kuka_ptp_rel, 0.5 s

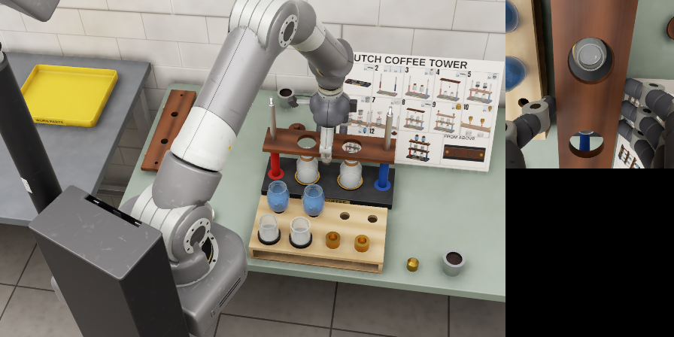R joints 5 45 5 97 -16 43 -30, 641 -1 167, 2 1 -100, 92 38 3, 77, tips 0 -53 176, 30 48 178, 0 48 178, -30 48 178. Torso joints 833. Base. Camera -469 -606 1451, 53 42 -74, 55 -83 -7

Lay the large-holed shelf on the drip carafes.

PTP_REL {A1 -0.07, A2 -4.66, A3 -0.33, A4 1.37, A5 0.02, A6 3.68, A7 0.53}
GRIP(97.5)
SET_thumb({thumb_x 0.0, thumb_y -8.9, thumb_z 0.1})
SET_index({index_x 0.0, index_y 9.5, index_z 0.0})
SET_middle({middle_x 0.0, middle_y 9.5, middle_z 0.0})
SET_ring({ring_x 0.0, ring_y 9.5, ring_z 0.0})
